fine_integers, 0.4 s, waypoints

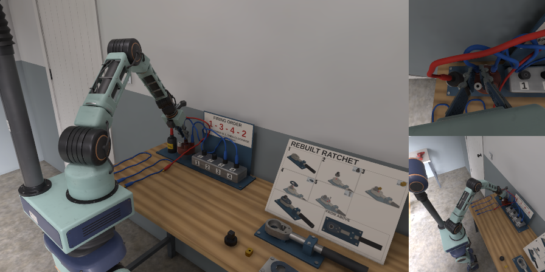R 687 251 131, 57 11 -81, 21 -98 1, 14. Base. Camera -338 -742 737, 70 59 -40, 65 -76 1
68652,25101,13086,-29266,-3222,-9385,1417,0,0,0

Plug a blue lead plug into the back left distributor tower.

68564,25091,10519,-29403,-3228,-9081,0,19,2,0
